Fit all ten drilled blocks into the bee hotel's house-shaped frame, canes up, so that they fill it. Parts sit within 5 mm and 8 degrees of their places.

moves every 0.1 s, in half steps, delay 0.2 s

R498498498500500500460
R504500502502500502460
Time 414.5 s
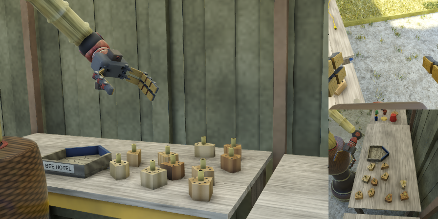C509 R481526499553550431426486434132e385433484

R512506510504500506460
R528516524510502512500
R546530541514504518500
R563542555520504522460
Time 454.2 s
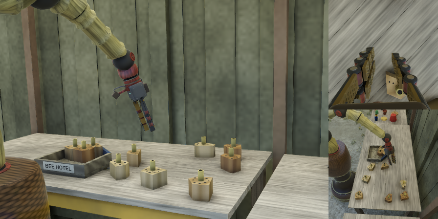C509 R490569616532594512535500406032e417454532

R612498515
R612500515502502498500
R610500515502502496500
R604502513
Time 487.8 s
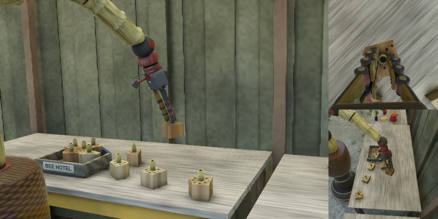C509 R497557597535593511529500404015e414440520

R382496479500538500500
R382496479498536502500
R382498481498536502500
R382498481500536502500
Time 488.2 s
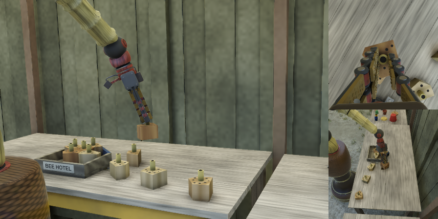C509 R473557593537593502504501400015e401436516

R382498481500538502500
R382498479500538502500
R382498481500538502500
R382498481500536502500
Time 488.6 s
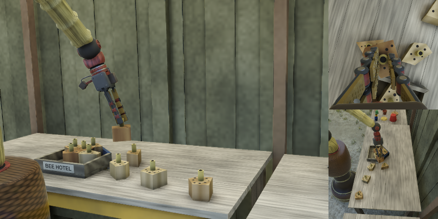C509 R452557590536593494482501402015e392434513

R382498481498536502500
R384502479498538502500
R386508481500538502500
R396520483500534504500
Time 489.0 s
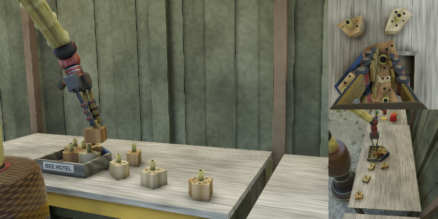C509 R428557587534593486458501409015e384433512

R416536487500528504500
R446542491500520504500
R474538494500510502500
R494522498
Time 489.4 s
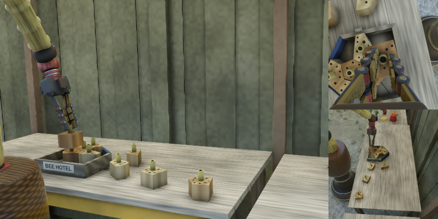C509 R409563584530593479439501421015e380436516

hold
R502500498
hold
hold
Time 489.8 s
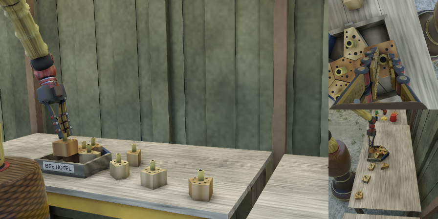C509 R407568584528593478437501422015e380437517

hold
hold
R502496498
R506496500
hold
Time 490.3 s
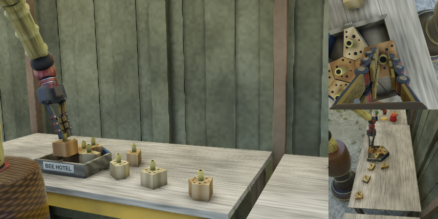C509 R407568584528593478437501422015e380437517

hold
R502498498
hold
hold
R502498498
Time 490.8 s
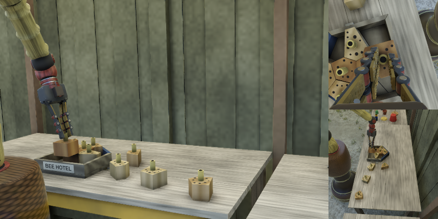C509 R408568584528593478437501422015e381437518

R502502498500500502500
R502506498
R502512498
R500518498
R500522496
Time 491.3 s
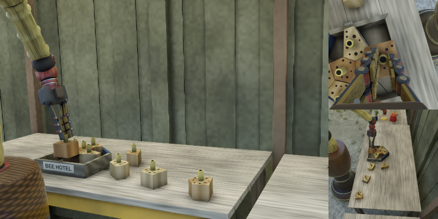C509 R408570584528594478437500422015e381438519

R500524496
R502526496
R502526496
R502524496
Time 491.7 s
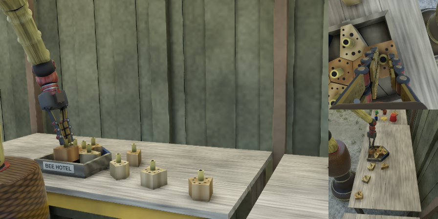C509 R407575584528594478437500422015e381440521

R502520498
R502516498
R500510498
R500506496
